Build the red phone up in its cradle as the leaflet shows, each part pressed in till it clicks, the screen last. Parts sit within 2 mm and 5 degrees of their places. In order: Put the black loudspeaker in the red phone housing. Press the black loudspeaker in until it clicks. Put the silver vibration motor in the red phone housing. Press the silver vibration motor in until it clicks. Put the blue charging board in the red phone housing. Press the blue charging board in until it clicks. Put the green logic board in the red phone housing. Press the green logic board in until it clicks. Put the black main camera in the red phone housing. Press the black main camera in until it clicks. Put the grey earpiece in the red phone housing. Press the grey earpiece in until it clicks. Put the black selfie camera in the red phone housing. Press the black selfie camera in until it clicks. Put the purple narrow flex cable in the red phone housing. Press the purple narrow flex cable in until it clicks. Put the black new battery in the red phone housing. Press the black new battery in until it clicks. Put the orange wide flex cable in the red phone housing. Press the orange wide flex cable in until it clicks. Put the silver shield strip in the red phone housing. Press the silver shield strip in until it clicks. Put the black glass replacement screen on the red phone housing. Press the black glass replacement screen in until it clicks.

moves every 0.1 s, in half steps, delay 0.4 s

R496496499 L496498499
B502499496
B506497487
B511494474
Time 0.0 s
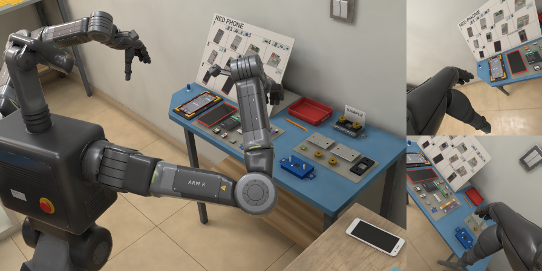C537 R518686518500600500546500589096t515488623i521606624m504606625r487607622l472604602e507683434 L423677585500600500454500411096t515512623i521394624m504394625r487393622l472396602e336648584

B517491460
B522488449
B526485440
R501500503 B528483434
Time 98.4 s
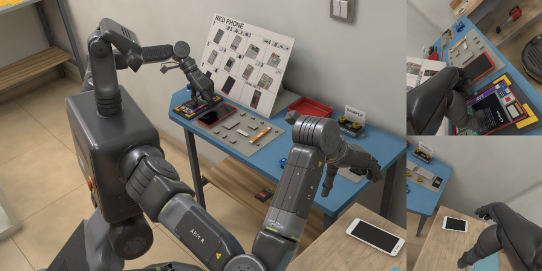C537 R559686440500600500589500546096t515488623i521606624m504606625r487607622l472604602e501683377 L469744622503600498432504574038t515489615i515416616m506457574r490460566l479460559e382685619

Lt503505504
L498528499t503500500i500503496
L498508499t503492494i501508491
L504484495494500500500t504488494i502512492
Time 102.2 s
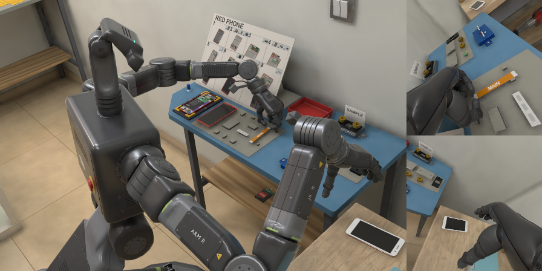C537 R560686440500600500589500546096t515488623i521606624m504606625r487607622l472604602e501683377 L529746577495600495430500571008t518469606i518436608m506457574r490460566l479461560e439695607

Lt500495500i500505500
hold
Li501505500
Li501505500
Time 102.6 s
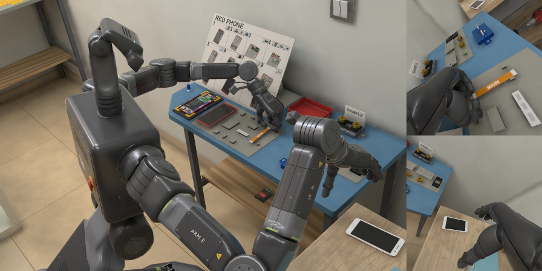C537 R559686440500600500589500546096t515488623i521606624m504606625r487607622l472604602e501683377 L528747577496600495429500571007t518469606i518437608m506457574r490460566l479461560e439696607

Lt500503500i500501500
Lt500499498i500503498m500500499r500500498l500500498
Lm500500497r500500497l501500497
L497496501t500497499i500503499r500500497
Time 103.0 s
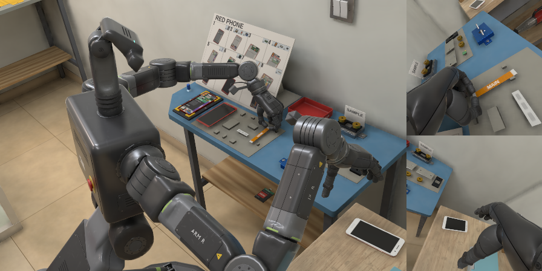C537 R559686440500600500589500546096t515488623i521606624m504606625r487607622l472604602e501683377 L528747577496600495429500571001t518465607i519442608m506457574r490460566l479461560e439696607

L497490501m500500497r500500497l501499497
L497482501m500500497r500500497
L498466499504498495500t500496498m500500497r500500497l500500498
L496454499510498491500i500504498m500500497r500499498l500499498
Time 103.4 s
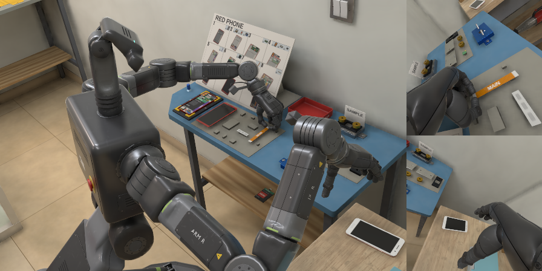C537 R560686440500600500589500546096t515488623i521606624m504606625r487607622l472604602e501683377 L528747577496600495429500571001t518466606i518443608m506457572r490460564l479461557e439696607

L496464499508500490500
L496484499
L498496499i501504498m500499499r499499499
hold
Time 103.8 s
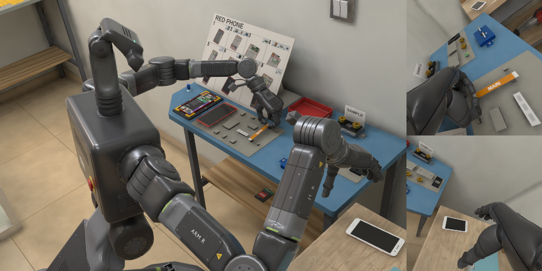C537 R560686440500600500589500546096t515488623i521606624m504606625r487607622l472604602e501683377 L529743577498600497429500570001t518466606i518443608m506457568r490460561l479460555e438694608

hold
L484494515
L470490532
L449488552498502499500
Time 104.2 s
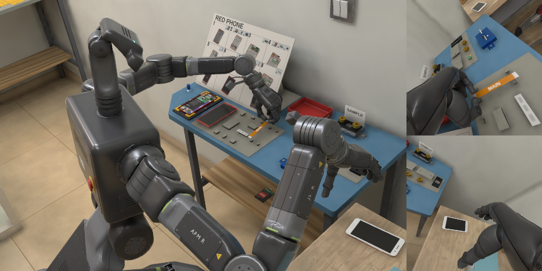C537 R559686440500600500589500546096t515488623i521606624m504606625r487607622l472604602e501683377 L528740577501600500429501571001t517466606i518443608m506456567r490459560l479459554e437692609

L437490564e438492531
L426492575498502499500e426490533
L424496581498500499500e422492529
L422498582496500499500e422496523
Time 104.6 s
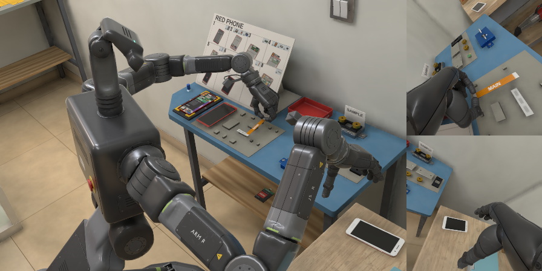C537 R560686440500600500589500546096t515488623i521606624m504606625r487607622l472604602e501683377 L524738582501600500429501571002t518466606i519443608m506456566r490459559l479459554e432692612

L420500582e426496518
L419498584498502499500e427492514
L419500584498502499500e432490512
L422498582499502497500
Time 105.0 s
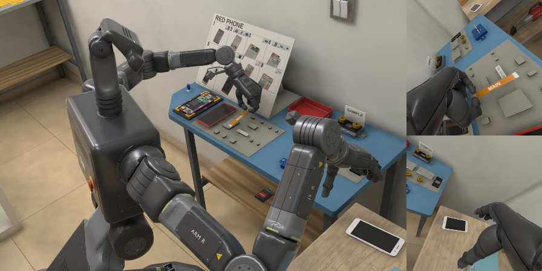C537 R559686440500600500589500546096t515488623i521606624m504606625r487607622l472604602e501683377 L509738598502600498430503571002t518466606i519443608m506456566r490459559l479459554e416691618

L422500582
L421498584498502499500
L423504579
L437518564498502499500
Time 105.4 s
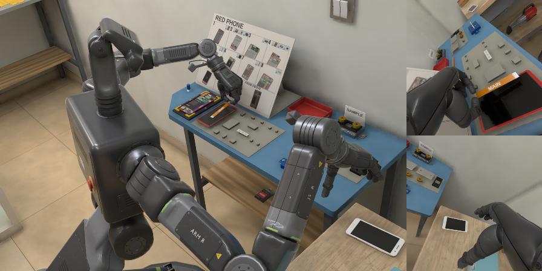C537 R559686441500600500589500546096t515488623i521606624m504606625r487607622l472604602e501683377 L493738614503600497431505572002t518466606i519443608m506456566r490459559l479459554e402689620

L451534548
L473538528498500499500
L489534513
L497520501
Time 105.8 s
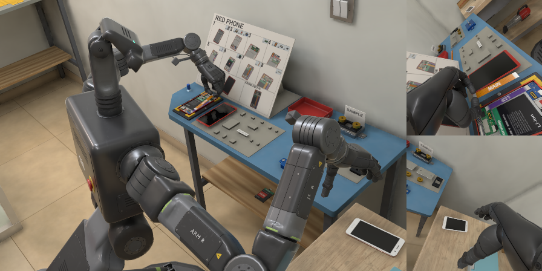C537 R559686441500600500589500546096t515488623i521606624m504606625r487607622l472604602e501683377 L478739629504600496431506573002t518466606i519443608m506456566r490459559l479459554e392688620

hold
hold
hold
hold
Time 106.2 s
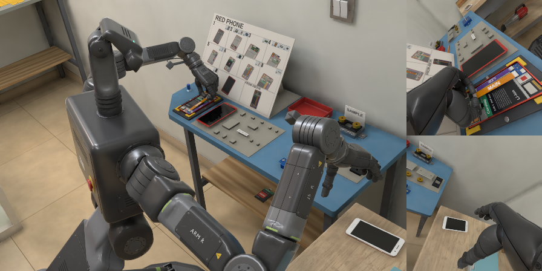C537 R559686441500600500589500546096t515488623i521606624m504606625r487607622l472604602e501683377 L474746633505600494432507573001t517466606i519443608m506456566r490459559l479459554e391690620

hold
L501498498
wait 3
L500500500499502497500
L500502500t501498499i501503498
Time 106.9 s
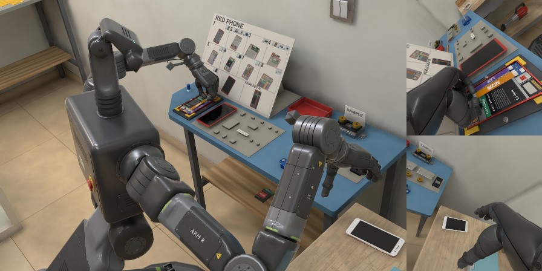C537 R559686441500600500589500546096t515488623i521606624m504606625r487607622l472604602e501683377 L474746633504600495431507572001t517466606i519443608m506456566r490459559l479459554e391690620

Lt500499500i500501500
Lt500501500i500499500
Lt500502500
Lt500503500i500497500
Lt500503500i500497500
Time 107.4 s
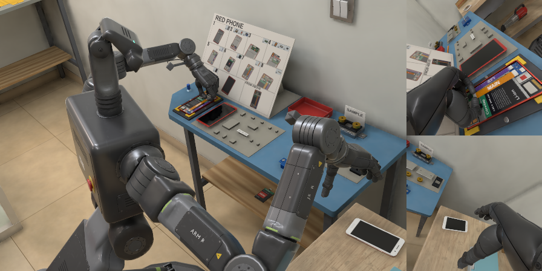C537 R559686441500600500589500546096t515488623i521606624m504606625r487607622l472604602e501683377 L474746633505600494432508573001t518466606i519443608m506456566r490459559l479459554e392690620

Li500497500
hold
L498498499t500502500i499496500
L498488495t499508501i498491500m500501504r500500502l500500502
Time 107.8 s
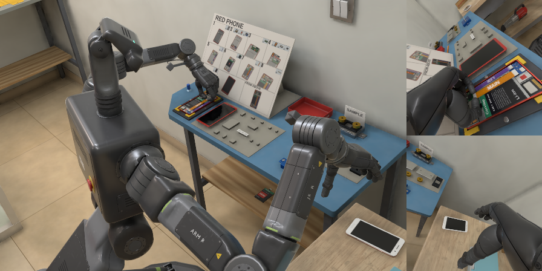C537 R559686441500600500589500546096t515488623i521606624m504606625r487607622l472604602e501683377 L475746633505600494432508573005t518468606i519442608m506456566r490459559l479459554e392690620

L496476488t499514502i498486500m500501505l500500503
L491472471t498515504i497483503m500500506e474478501
L488476455t497513508i498485508m500500504r500500502
L485484446m500500503r500500502l500500502
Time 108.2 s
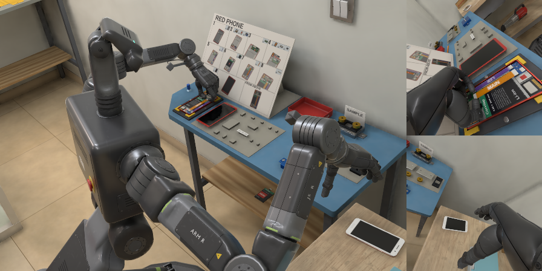C537 R559686441500600500589500546096t515488623i521606624m504606625r487607622l472604602e501683377 L474746632505600494432508573011t517472606i518436608m506456567r490459560l479459554e391690620

L488492445r500500502
L489500454t499502501i500499501r500500502
L493502468t501501501r500500502l500501501
L495500483
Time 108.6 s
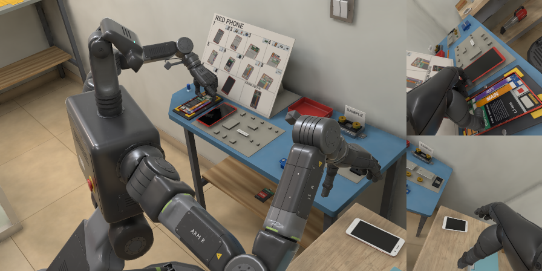C537 R559686441500600500589500546096t515488623i521606624m504606625r487607622l472604602e501684377 L473741625505600495432508573037t514489614i515417615m506457573r490459563l478459557e386686620

Lr500501501
Lr500501501l501501501
hold
hold
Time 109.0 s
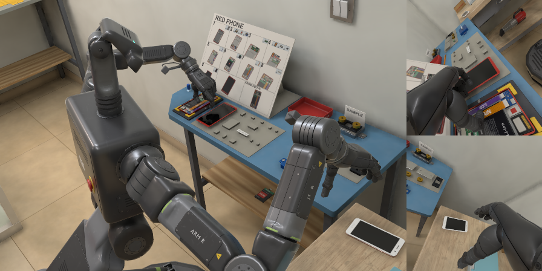C537 R559686441500600500589500546096t515488623i521606624m504606625r487607622l472604602e501684377 L471742618506600494432508573039t515491616i515416616m506457574r490459565l478460559e382685619

L498508499499498497500
L496516501
L495526502500498500500
L493532502t500501500
L496532501
hold
Lt502504503
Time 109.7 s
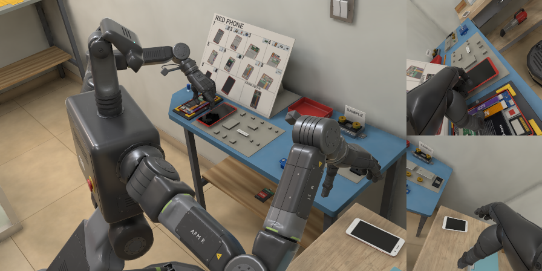C537 R559686440500600500589500546096t515488623i521606624m504606625r487607622l472604602e501683377 L471743618507600494431509572038t515490615i515416616m506457574r490460566l479461560e381685619

Lt502505503
Lt502505504
L498520499t502496494i501506491
L498508499t502489493i501511491
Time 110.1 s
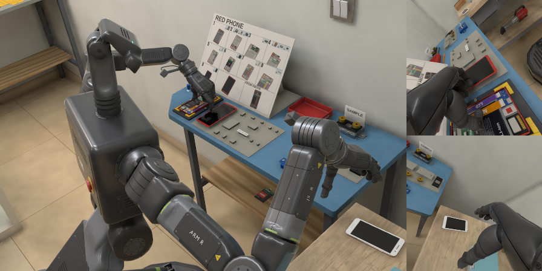C537 R559686440500600500589500546096t515488623i521606624m504606625r487607622l472604602e501683377 L470744618506600496431507572036t514488613i515416616m506457574r490460566l479461560e381685619

L501494496494492498500t503488494i502511494
L509468486496476499500t502490498i501510499
L515464476500464500500t501491499i501511500
L524474464500460500500t501493500i501505500
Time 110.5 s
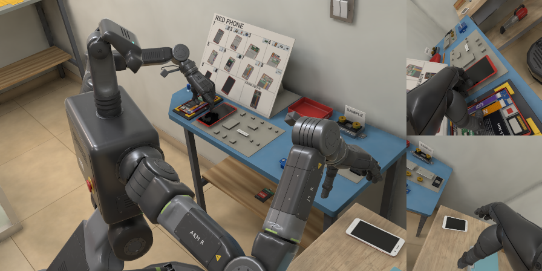C537 R559686440500600500589500546096t515488623i521606624m504606625r487607622l472604602e501684377 L471744618506600497431506572036t514489613i515418614m506457574r490460566l479461560e381685619

L528490457502460501500i501504500
L531498456502460501500t500504499i501504498
L533498455502460501500t500496496i502513494m500500498r500500498l500500498
L533498455499460502500t500500499i500501500m500500501r500499500l501500500
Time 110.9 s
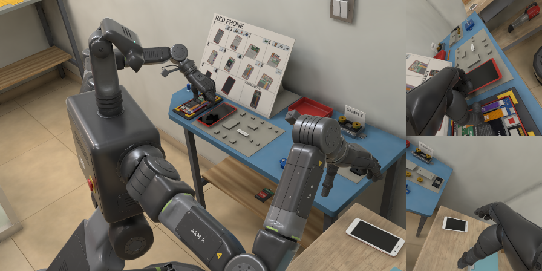C537 R559686441500600500589500546096t515488623i521606624m504606625r487607622l472604602e501684377 L473740615506600496420507559013t517474607i517434608m506457574r490460566l479461560e378683618

L532498452499460502500t500498501i499497502m500500501r500500501
L532498452499458502500t500500502r500500501l500500501
L531498454500458500500
L533498456500458500500
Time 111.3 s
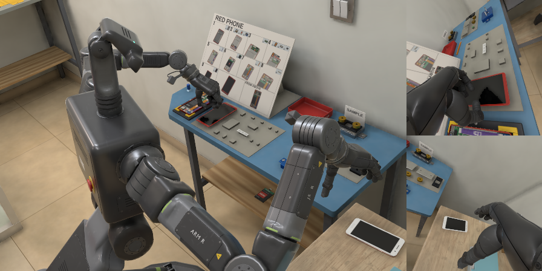C537 R559686441500600500589500546096t515488623i521606624m504606625r487607622l472604602e501684377 L479740606506600499407506535006t517471605i519442604m506457573r490460565l479461559e379683618

L533498456499460502500e552520504
L533498456501460503500e561522503
L533498456501458503500
L533498455500458500500
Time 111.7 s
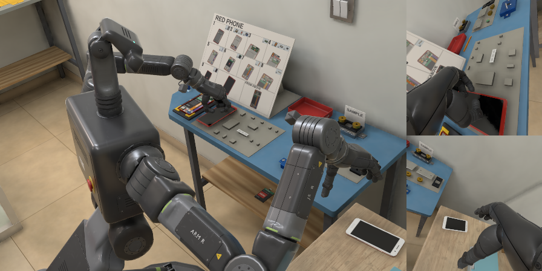C537 R559686440500600500589500546096t515488623i521606624m504606625r487607622l472604602e501684377 L486740597505600500400505508008t517470606i518437608m506457575r490460566l479461560e385687619

L533498455500458500500
L531502456499460502500
L531506456499460502500
L529508460499460502500
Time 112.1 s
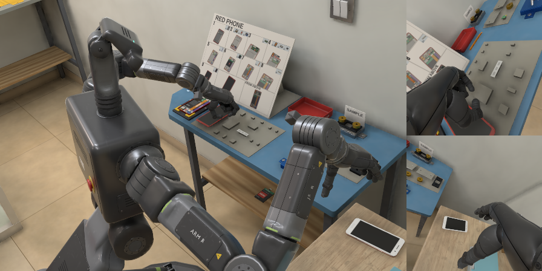C537 R559686440500600500589500546096t515488623i521606624m504606625r487607622l472604602e501683377 L492740588503600501402503480008t517470606i518437608m506457575r490460566l478461560e398692619

L524508464499460502500
L519506471499460502500
L511504481499468502500
L505502491
